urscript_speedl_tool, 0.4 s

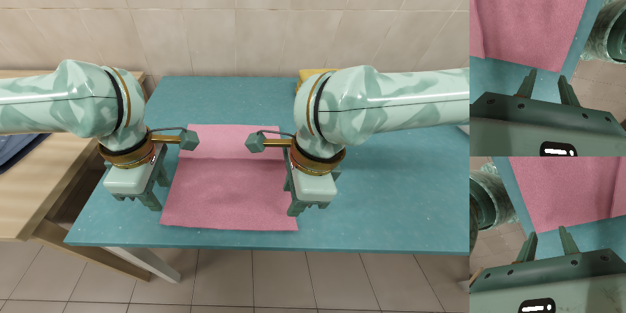R 111 326 175, -1 100 1, 4 -1 100, 44. L -151 325 186, 1 100 0, -4 0 -100, 44. Base. Head 0 49. Camera 399, 0 75 66, 100 0 0

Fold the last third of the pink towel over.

speedl(in_tool([-0.013, -0.046, 0.057, 0.00, 0.00, 0.00]), a=5) # right
rq_move(154) # right
speedl(in_tool([0.014, 0.044, 0.056, 0.02, 0.00, -0.02]), a=5) # left
rq_move(153) # left
set_base([0.001, 0.000, 0.000])
set_head([0.00, 0.00])
